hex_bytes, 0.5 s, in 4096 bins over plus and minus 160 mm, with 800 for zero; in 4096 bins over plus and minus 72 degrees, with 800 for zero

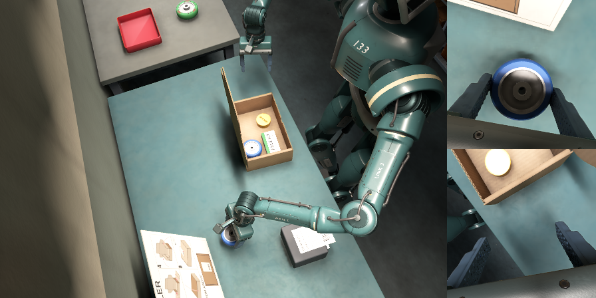R 9 1131 969, -2 97 -23, -100 0 7, 86. L -94 1242 378, -28 96 -10, -35 0 94, 75. Base. Camera 1290, -9 87 49, 100 10 0

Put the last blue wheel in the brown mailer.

80080080080080080038C371A923BD7B27D39185BA800800800
